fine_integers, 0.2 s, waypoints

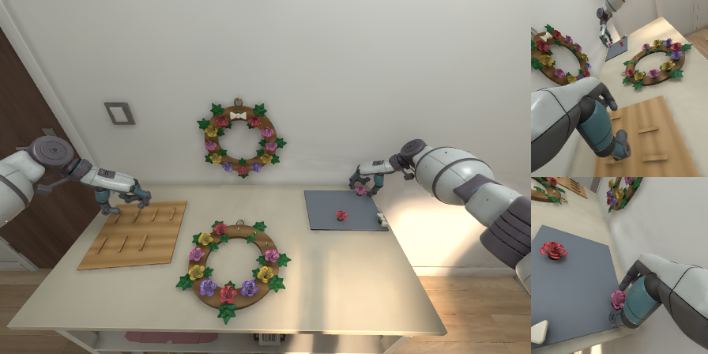R 909 -414 40, 4 6 -100, 53 84 7, 33, tips 21 21 153, 21 95 154, 9 55 93. L 694 439 143, 0 0 -100, -35 94 0, 31, tips 24 -23 135, 24 -93 136, 8 -55 93. Base. Head 0 38. Camera 194 0 670, 79 0 -62, 0 -100 0
90949,-41431,3973,8674,29940,1090,3269,2087,2148,15323,2140,9457,15421,857,5458,9252,69358,43921,14299,5517,-30923,-23,3062,2399,-2301,13536,2426,-9336,13630,801,-5471,9306,0,0,0,-1,6649

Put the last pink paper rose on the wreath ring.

90959,-41423,3971,8675,29942,1085,2469,2187,2848,15323,2240,8857,15421,856,5460,9265,69373,43925,14249,5517,-30921,-22,3040,2395,-2281,13537,2437,-9337,13624,799,-5480,9306,-1,-4,-1,2,6649
